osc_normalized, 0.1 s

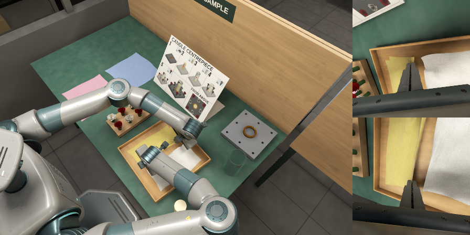R 433 -56 30, 2 37 -93, -5 -93 -37, 2. L 629 -65 29, 1 37 -93, -5 -93 -37, 2. Base. Camera 266 -463 1078, 36 40 -84, 75 -66 1

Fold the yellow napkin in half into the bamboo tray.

[0.004, 0.000, 0.009, 0.000, 0.000, 0.000, 0.75, -0.006, -0.004, 0.008, 0.001, 0.005, 0.001, 0.75, 0.000, 0.000, 0.000]
